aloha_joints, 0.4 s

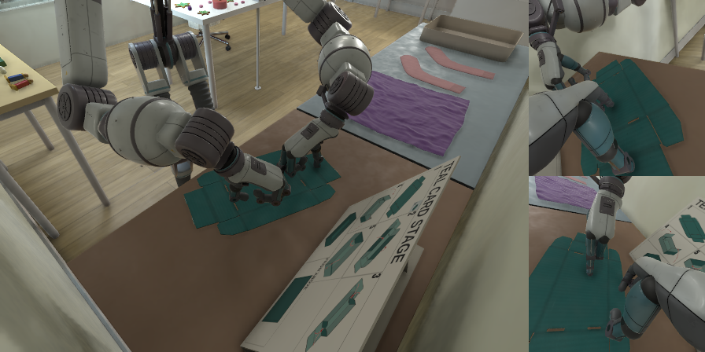R joints 55 21 -26 84 54 -84 -31, 750 -120 43, -14 -3 -99, 53 84 -10, 26, tips 24 26 133, 25 90 135, 8 54 93. L joints 68 30 -58 82 83 -70 -58, 705 49 17, 1 2 -100, 7 100 2, 82, tips 22 10 151, 22 -130 153, 9 -54 93. Torso joints 496. Base. Camera 1136 -379 596, -57 41 -71, 57 82 2
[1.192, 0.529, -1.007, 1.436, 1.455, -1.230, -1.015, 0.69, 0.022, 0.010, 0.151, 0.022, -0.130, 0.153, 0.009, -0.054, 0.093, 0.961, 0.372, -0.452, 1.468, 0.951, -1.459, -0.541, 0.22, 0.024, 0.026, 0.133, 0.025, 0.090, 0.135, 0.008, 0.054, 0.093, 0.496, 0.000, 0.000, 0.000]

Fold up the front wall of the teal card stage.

[1.195, 0.520, -1.027, 1.417, 1.421, -1.229, -1.000, 0.56, 0.023, 0.007, 0.152, 0.020, -0.128, 0.153, 0.009, -0.054, 0.092, 0.958, 0.378, -0.463, 1.439, 1.077, -1.536, -0.680, 0.22, 0.024, 0.026, 0.133, 0.025, 0.091, 0.135, 0.009, 0.054, 0.093, 0.495, 0.000, 0.000, 0.000]
